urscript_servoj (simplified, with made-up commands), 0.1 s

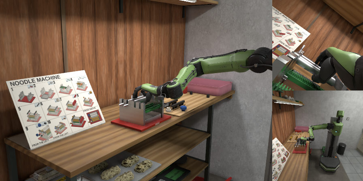R joints -18 80 106 -98 107, 380 -662 113, 6 -66 -75, 6 -75 66, 37, tips 15 21 124, 24 73 125, 6 72 125, -10 40 66. Torso joints 594. Base. Camera 1386 256 469, -71 -67 -22, -68 73 0
servoj([-0.3207, 1.3979, 1.8441, -1.7052, 1.8760])
rq_move(156)
set_thumb([0.015, 0.021, 0.124])
set_index([0.024, 0.073, 0.125])
set_middle([0.006, 0.072, 0.125])
set_ring([-0.010, 0.040, 0.066])
set_torso([0.594])
set_base([0.000, 0.000, 0.0000])

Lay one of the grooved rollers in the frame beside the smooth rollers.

servoj([-0.2925, 1.4040, 1.9021, -1.7890, 1.8448])
set_index([0.024, 0.074, 0.126])
set_middle([0.006, 0.073, 0.125])
set_base([0.000, 0.000, -0.0002])
